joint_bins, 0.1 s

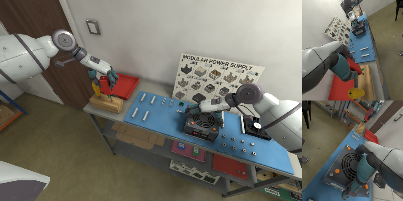R joints 54 50 -51 108 86 -68 -43, 578 -150 932, 0 1 -100, 8 100 1, 119, tips 22 -30 142, 30 142 145, 6 142 147. L joints 64 75 -53 107 107 -65 -51, 585 379 1058, 4 2 -100, -30 95 0, 36, tips 20 -28 153, 30 -84 154, 5 -85 155. Torso joints 542. Base. Head 14 48. Camera 140 20 1518, 64 16 -75, 25 -97 0

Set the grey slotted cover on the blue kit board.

128 128 128 128 128 128 128 255 128 128 128 128 128 128 128 128 128 128 125 128 124 131 121 115 45 128 128 128 128 128 128 128 128 128 128 128 128 128 128 128
